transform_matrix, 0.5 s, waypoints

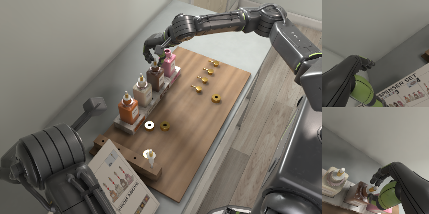R 593 -232 175, 3 -5 -100, 99 -12 3, 23, tips 15 28 124, 24 65 125, 7 66 126, -10 40 63, -22 39 59. L 467 355 411, 0 0 -100, -100 0 0, 96, tips 15 12 123, 21 -106 124, 4 -106 125, -13 -107 122, -28 -104 102. Base. Camera 158 455 920, 32 -54 -78, -86 -51 -1
right matrix: 0.120 0.992 0.029 0.593 0.992 -0.119 -0.045 -0.232 -0.041 0.035 -0.999 0.175; gripper: 0.023; thumb: 0.015 0.028 0.124; index: 0.024 0.065 0.125; middle: 0.007 0.066 0.126; ring: -0.010 0.040 0.063; little: -0.022 0.039 0.059
left matrix: 0.001 -1.000 -0.001 0.467 -1.000 -0.001 -0.003 0.355 0.003 0.001 -1.000 0.411; gripper: 0.096; thumb: 0.015 0.012 0.123; index: 0.021 -0.106 0.124; middle: 0.004 -0.106 0.125; ring: -0.013 -0.107 0.122; little: -0.028 -0.104 0.102
base: 0.000 0.000 0.000

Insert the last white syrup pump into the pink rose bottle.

right matrix: 0.119 0.993 0.002 0.582 0.993 -0.119 0.004 -0.214 0.004 0.002 -1.000 0.209; gripper: 0.031; thumb: 0.015 0.024 0.124; index: 0.024 0.070 0.125; middle: 0.007 0.070 0.126; ring: -0.010 0.040 0.065
